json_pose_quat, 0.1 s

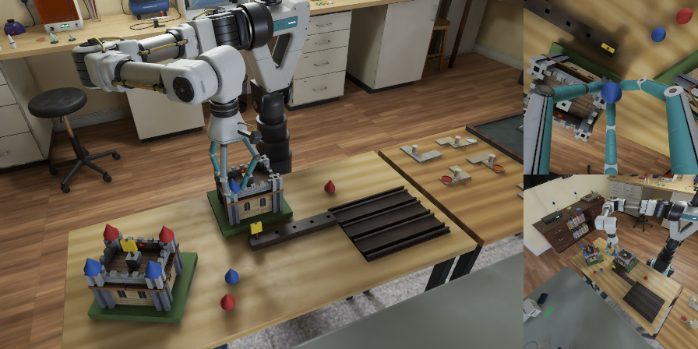R 460 -399 163, 1 0 -100, -19 -98 0, 27, tips 0 -19 199, 18 11 199, -18 10 199. Base. Camera 1082 -665 720, -69 38 -61, 51 86 -4
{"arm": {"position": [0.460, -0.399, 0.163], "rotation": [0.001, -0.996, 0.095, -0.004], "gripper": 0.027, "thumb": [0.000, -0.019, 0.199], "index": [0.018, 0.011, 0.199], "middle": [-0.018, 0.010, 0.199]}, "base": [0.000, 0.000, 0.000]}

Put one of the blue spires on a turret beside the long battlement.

{"arm": {"position": [0.433, -0.394, 0.164], "rotation": [0.001, -0.996, 0.090, 0.000], "gripper": 0.012, "thumb": [0.000, -0.009, 0.196], "index": [0.004, 0.003, 0.194], "middle": [-0.004, 0.003, 0.194]}}
